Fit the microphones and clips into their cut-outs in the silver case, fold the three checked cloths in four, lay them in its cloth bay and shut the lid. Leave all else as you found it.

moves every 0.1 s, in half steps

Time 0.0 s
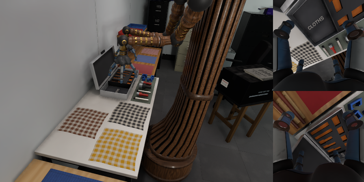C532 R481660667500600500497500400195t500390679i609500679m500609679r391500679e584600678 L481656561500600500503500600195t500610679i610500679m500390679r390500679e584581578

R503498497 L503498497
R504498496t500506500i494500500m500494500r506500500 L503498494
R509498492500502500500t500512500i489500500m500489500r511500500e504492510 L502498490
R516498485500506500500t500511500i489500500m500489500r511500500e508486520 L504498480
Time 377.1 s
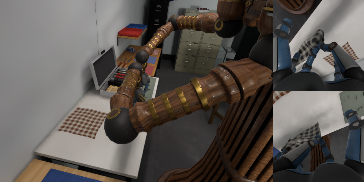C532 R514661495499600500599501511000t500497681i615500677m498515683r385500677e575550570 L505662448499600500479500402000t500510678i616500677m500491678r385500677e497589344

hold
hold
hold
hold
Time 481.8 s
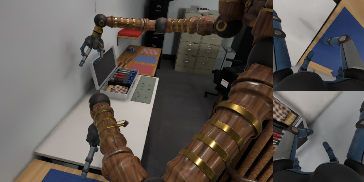C532 R424614534467594507408466518055t500462679i646500658m500537679r354500658e550554556 L472667380501600500592499462059t500540679i644500660m500461679r354500658e519585288

B498472500
B497464500
B496456499
B496449499
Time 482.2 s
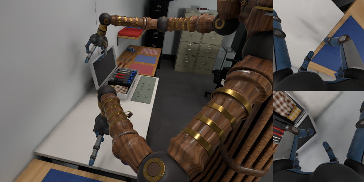C532 R430614553467594507408466518055t500462679i646500658m500537679r354500658e554554570 L478667398501600500592499462059t500540679i644500660m500461679r354500658e523585303

B496444500
B496441500
B495440500
R503498500 B495440499
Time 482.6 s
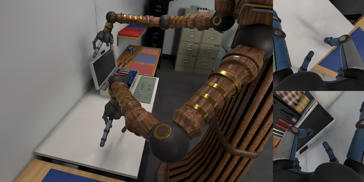C532 R437614578467594506408466518055t500462679i646500658m500537679r354500658e561554595 L485667424501600500592499462059t500540679i644500660m500461679r354500658e530585327

B495441499
B496444499
B496449500
B497455500
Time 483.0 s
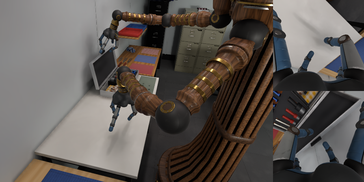C532 R444614603467594506408466519055t500462679i646500658m500537679r354500658e569554619 L492667448501600499592499462059t500540679i644500660m500461679r354500658e537585352

B497462500
B498471499
L500500494501500501500 B498481500
B499490500
